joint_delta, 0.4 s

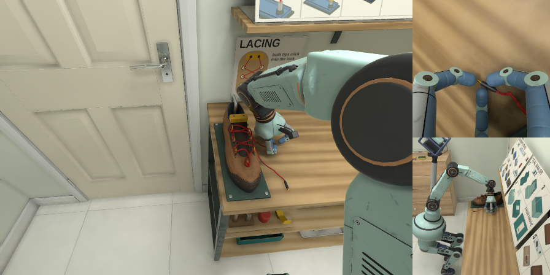R joints -5 16 94 -33 63 -69, 502 -78 827, 0 -47 -88, -2 88 -47, 17, tips 0 -17 133, 14 8 132, -14 9 132. Torso joints 60. Base. Head -5 46. Camera 92 203 1305, 70 -6 -72, -8 -100 0

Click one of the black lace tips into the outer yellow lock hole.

R487469546474444442501t500500500i500501501m500499501 B500500500 E499500
